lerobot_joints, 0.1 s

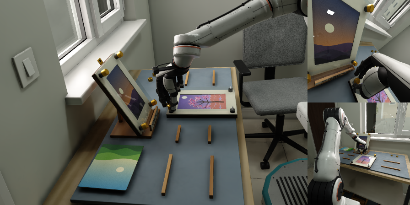R joints -16 30 79 -61 80 67, 727 66 68, -2 1 -100, 49 -87 -2, 27, tips 21 43 177, 34 92 178, 9 91 178, -14 58 93, -31 56 84. Torso joints 327. Base. Camera 647 1109 632, 12 -88 -47, -99 -8 -10
{"j1.pos": -16.0, "j2.pos": 29.5, "j3.pos": 78.9, "j4.pos": -61.0, "j5.pos": 80.0, "j6.pos": 67.1, "grip.pos": 20, "thumb_x.pos": 21.2, "thumb_y.pos": 42.9, "thumb_z.pos": 176.8, "index_x.pos": 33.5, "index_y.pos": 91.6, "index_z.pos": 178.3, "middle_x.pos": 9.2, "middle_y.pos": 91.2, "middle_z.pos": 178.2, "ring_x.pos": -14.1, "ring_y.pos": 57.8, "ring_z.pos": 93.1, "little_x.pos": -30.7, "little_y.pos": 55.6, "little_z.pos": 84.3, "t1.pos": 327.0, "forward.pos": 0.0, "left.pos": 0.0, "turn_left.pos": 0.0}

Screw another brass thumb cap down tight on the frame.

{"j1.pos": -13.0, "j2.pos": 22.3, "j3.pos": 89.6, "j4.pos": -52.3, "j5.pos": 58.2, "j6.pos": 55.1, "grip.pos": 19, "thumb_x.pos": 21.0, "thumb_y.pos": 43.0, "thumb_z.pos": 176.7, "index_x.pos": 33.5, "index_y.pos": 90.3, "index_z.pos": 178.3, "middle_x.pos": 9.3, "middle_y.pos": 90.4, "middle_z.pos": 178.5, "ring_x.pos": -14.1, "ring_y.pos": 57.7, "ring_z.pos": 93.3, "little_x.pos": -30.5, "little_y.pos": 55.7, "little_z.pos": 84.8, "t1.pos": 327.0, "forward.pos": 0.0, "left.pos": 0.0, "turn_left.pos": 0.0}
